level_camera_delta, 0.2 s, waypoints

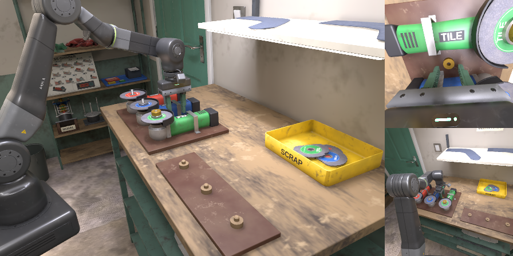R -85 404 1043, 0 100 0, -90 0 -44, 44. Base. Camera 474, -3 42 91, 100 7 0

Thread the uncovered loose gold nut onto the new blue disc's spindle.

R500527500500500500500 B500500500
